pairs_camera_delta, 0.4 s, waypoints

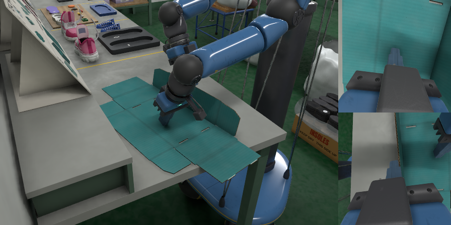R 75 -97 991, 32 94 14, -73 34 -59, 0. L -15 21 930, -28 57 77, 79 -33 52, 0. Base. Camera 558, 0 -83 -56

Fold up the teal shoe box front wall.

R: position x=-43 y=+34 z=-21 rotation rx=+1.3 ry=+4.3 rz=+0.8 | L: position x=+3 y=+6 z=+7 rotation rx=+0.5 ry=+0.5 rz=-0.7 | base forward=+0 left=+0 turn_left=+0.0
